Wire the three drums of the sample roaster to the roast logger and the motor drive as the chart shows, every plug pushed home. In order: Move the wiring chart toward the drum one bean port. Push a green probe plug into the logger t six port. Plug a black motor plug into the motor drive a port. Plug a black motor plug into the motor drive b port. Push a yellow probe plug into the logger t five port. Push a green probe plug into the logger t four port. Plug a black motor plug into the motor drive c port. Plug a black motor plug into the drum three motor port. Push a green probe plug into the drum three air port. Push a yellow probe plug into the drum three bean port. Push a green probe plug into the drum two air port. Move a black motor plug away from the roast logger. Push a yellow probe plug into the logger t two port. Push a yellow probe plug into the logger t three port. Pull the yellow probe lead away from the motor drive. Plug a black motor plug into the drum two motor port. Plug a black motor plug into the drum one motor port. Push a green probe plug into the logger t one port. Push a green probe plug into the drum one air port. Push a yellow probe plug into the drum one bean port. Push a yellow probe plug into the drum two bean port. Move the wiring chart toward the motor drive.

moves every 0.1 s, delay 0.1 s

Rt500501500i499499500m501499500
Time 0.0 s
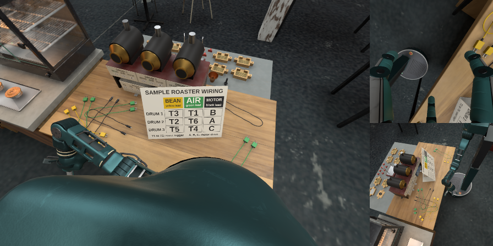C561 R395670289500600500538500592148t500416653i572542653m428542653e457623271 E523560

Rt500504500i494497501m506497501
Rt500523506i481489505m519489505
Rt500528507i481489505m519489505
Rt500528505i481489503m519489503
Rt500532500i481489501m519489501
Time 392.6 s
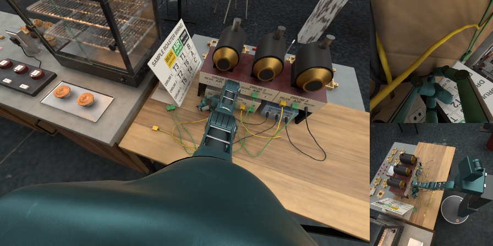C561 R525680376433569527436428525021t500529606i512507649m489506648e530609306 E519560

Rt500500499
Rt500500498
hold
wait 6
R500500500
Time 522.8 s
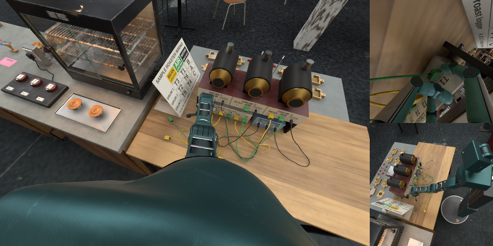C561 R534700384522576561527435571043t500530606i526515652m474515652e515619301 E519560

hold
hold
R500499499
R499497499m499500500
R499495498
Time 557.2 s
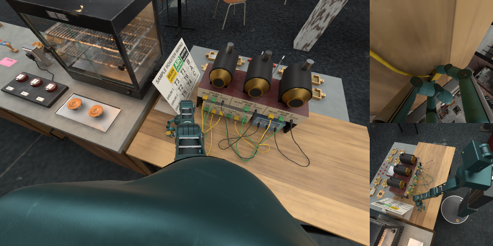C561 R479709350439576477429435473031t500530606i518510651m482511651e504620301 E519560

hold
R500500500
hold
hold
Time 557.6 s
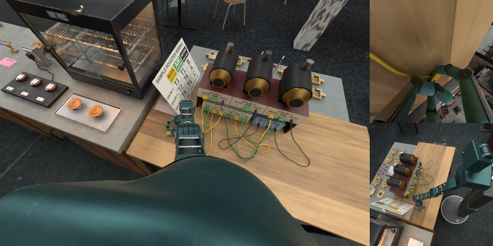C561 R479709350439576477429435473031t500530606i518510651m482510651e504620301 E519560

R500499500
R500497500
R499494499500500499500
R498490499
R495486497500501500500
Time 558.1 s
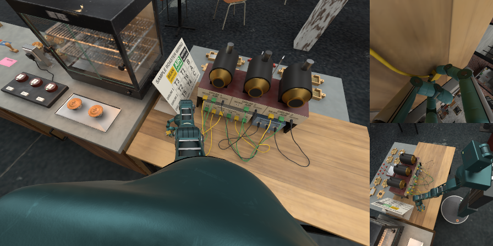C561 R479707349440576478428436473031t500530606i518510651m482510651e503623298 E519560

R492483495500503500500
R487483492500506500500
R483483490500509501500
R481482488499513502500
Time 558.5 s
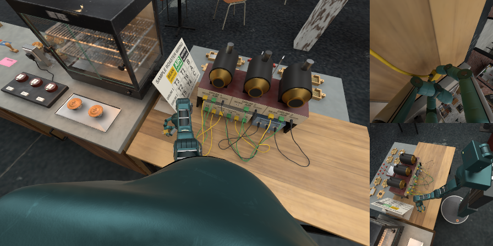C561 R474699347438577483426436479031t500530606i518510651m482510651e502630288 E519560

R482479488499515502500
R488474491499517503500
R495468494500519504500
R500463496500521506500
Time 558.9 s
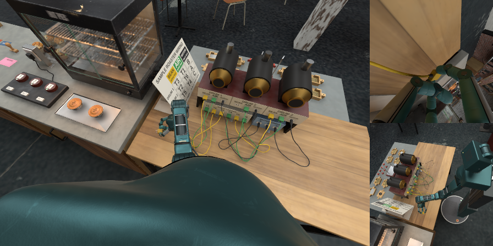C561 R469686343433574502426433501031t500530606i518510651m482510651e501636278 E519560

R502462497500522507500
R508466498501523508500
R516471500502524509500
R526477502502524509500
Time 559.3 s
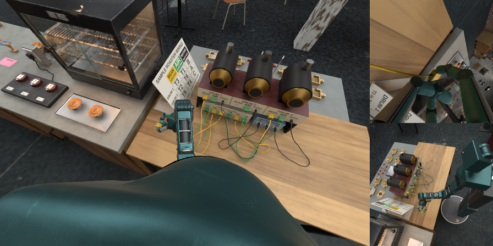C561 R474673343430566528438425523031t500530606i518510651m482510651e504640269 E519560

R534481504502523508500
R539485504503521506500
R541488504503521505500
R541490504502522503500
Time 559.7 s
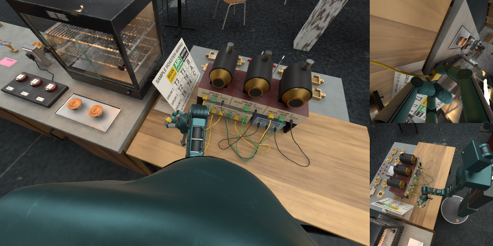C561 R490666346437558552455419537031t500530606i518510651m482510651e508642262 E519560

R541492503502522502500
R542493503502521501500
R542495502501520501500
R542495502501520501500
